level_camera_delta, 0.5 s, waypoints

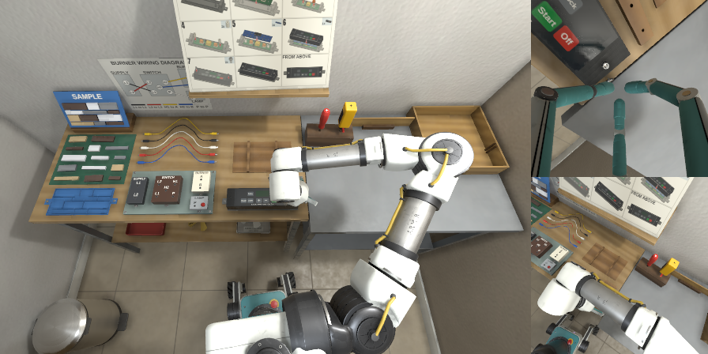R 138 880 349, 31 91 28, 84 -40 37, 16, tips 0 -14 200, 12 7 200, -12 7 199. Camera 955, 0 90 44, 100 0 0

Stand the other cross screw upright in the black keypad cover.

R508513499506567530501t500500500i500500500m500500500
